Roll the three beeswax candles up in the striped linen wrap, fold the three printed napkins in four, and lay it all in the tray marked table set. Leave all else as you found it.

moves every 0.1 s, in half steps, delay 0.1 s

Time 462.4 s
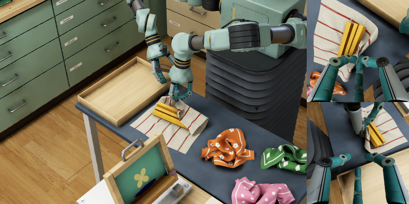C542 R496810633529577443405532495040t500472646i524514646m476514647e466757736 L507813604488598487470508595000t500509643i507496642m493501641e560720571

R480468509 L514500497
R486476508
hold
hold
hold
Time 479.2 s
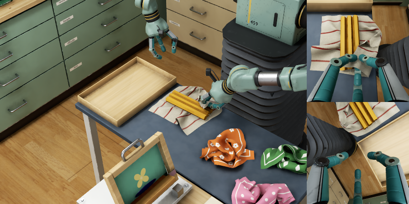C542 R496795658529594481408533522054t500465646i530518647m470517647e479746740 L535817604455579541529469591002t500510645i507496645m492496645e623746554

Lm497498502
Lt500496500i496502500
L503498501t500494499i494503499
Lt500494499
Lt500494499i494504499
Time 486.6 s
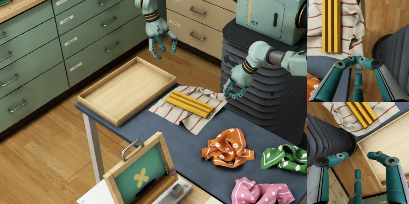C542 R496795658529594481408533522054t500465646i530518647m470517647e479746740 L557818616456589511514494599000t500503646i502494648m490497646e620739556

L517546514491486496500e451532514
L511542508
L506538503
L504534500
L503524501
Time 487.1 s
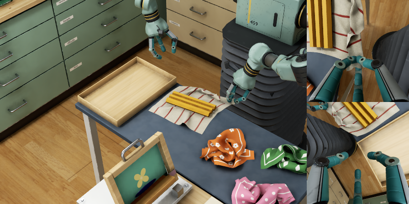C542 R496795658529594481408533522054t500465646i530518647m470517647e479746739 L560828618458591502505500600000t500503646i503494648m490497646e611746558

hold
hold
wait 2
Lt500474480i467523464m534517470
L502498499t500493492i486512484m517507487
Lt500516500i511497497m495495499
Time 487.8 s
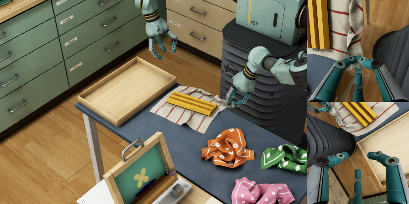C542 R496795658529594481408533522054t500465646i530518647m470517647e479746739 L560831618458591502505500600000t500503646i503494648m490497646e611749559

Lt500519500i521492499m486489501
Lt500526503i525490501m484487502
Lt500516502i517492502m487491502
Lt500507501i507497501m495497501
Lt500499500i500500501
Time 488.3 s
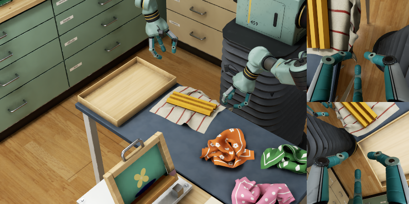C542 R496795658529594481408533522054t500465646i530518647m470517647e479746739 L560831618458591502505500600040t500528647i524486646m476486646e611749559

Lt500498500m501501500
L502496499
hold
L501496497
hold
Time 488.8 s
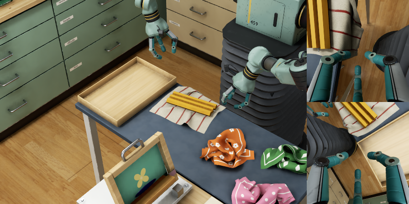C542 R496795658529594481408533522054t500465646i530518647m470517647e479746739 L560831618458591502505500600040t500528647i524486647m475486647e611749558

hold
L502498499
L502496499
L501496497
hold
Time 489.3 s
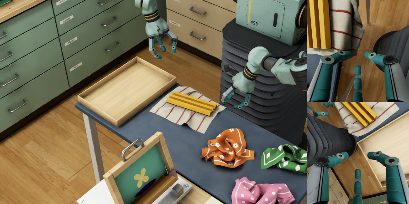C542 R496795658529594481408533522054t500465646i530518647m470517647e479746739 L560831618458591502505500600040t500528647i524486647m475486647e611749558

hold
L502498499
L506494494t500503500i503498500m498498500
L514490483
L523486476m498499500
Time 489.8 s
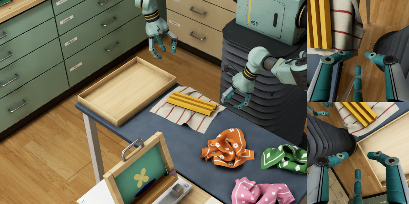C542 R496795658529594481408533522054t500465646i530518647m470517647e479746739 L560831617458591502505500600041t500528647i525486647m475486647e612748558

L527484471
L529482470
L526480469
L524484473
hold
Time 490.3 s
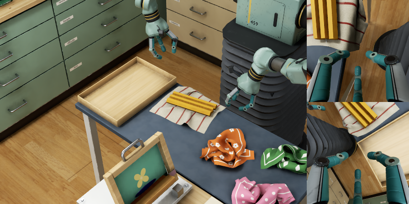C542 R496795658529594481408533522054t500465646i530518647m470517647e479746739 L564828612458591502505500600046t500531647i527484647m473485647e621745555

hold
hold
hold
R499496489507500496500 L499476494508494493500t500504500i503498500m497498500
R493496479514500492500 L492454486515490487500m496498500
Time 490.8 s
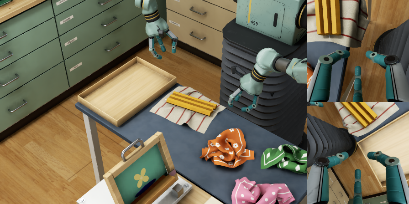C542 R496795658529594481408533522054t500465646i530518647m470517647e479746740 L566827610458591502505500600046t500531647i527484647m473485647e625744554

R490496469522502490500 L487438480522484483500e528432505
R490498466524502489500 L483434478525484484500
R492498465525502488500 L483436478527482483500
R494498464523502487500 L481440479527482483500
R494496464523502487500 L481450479526482481500
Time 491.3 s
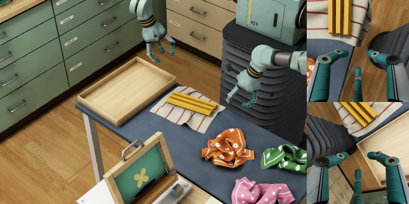C542 R494795653535593493411535527054t500465646i530518647m470517647e477744728 L564817606467594511495486599054t500535647i530483647m470483647e630733555

R496498463523502487500 L479462479526482481500
R496498463522502490500 L478474478524484477500
R497498463519502494500 L477482479522484474500
R500500463518502495500 L473486481518486471500
R500500463516502496500 L471488482516486471500
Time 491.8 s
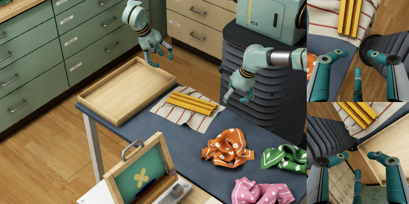C542 R493795646542590507414538534054t500465646i530518647m470517647e476742712 L559810601478595524480472594054t500535647i530483647m469483647e630730556

R502502462516504496500 L468490484516486471500
R504504461516504496500 L465492483516486471500
R507506459516504496500 L462492485516486471500
R507506459516504496500 L460494486516488471500
R509506458516504496500 L458494487516488471500
